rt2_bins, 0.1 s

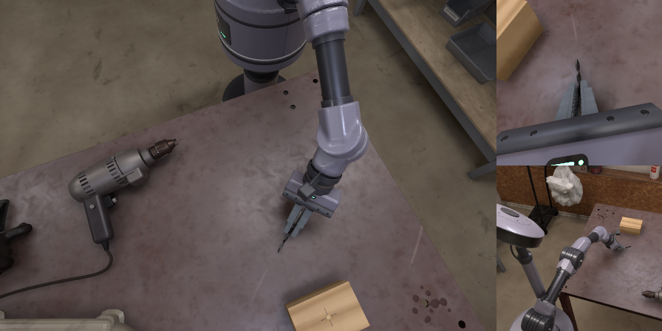R 236 722 17, 44 39 -81, 66 -75 0, 8. Camera 359 761 683, -12 -32 -94, -93 37 -1

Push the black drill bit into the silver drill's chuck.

0 128 128 128 128 128 128 255
